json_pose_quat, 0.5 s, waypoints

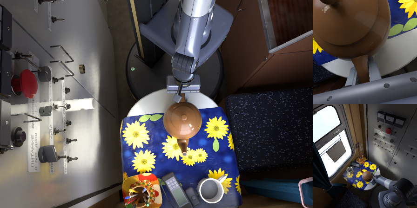R 205 -248 67, 20 -23 -95, -77 -64 0, 17. Camera 307 -480 1079, -16 15 -98, 77 63 -3
{"arm": {"position": [0.205, -0.248, 0.067], "rotation": [0.065, 0.895, -0.419, 0.142], "gripper": 0.017}}

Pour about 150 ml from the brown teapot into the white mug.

{"arm": {"position": [0.207, -0.249, 0.095], "rotation": [0.073, 0.892, -0.417, 0.159], "gripper": 0.000}}
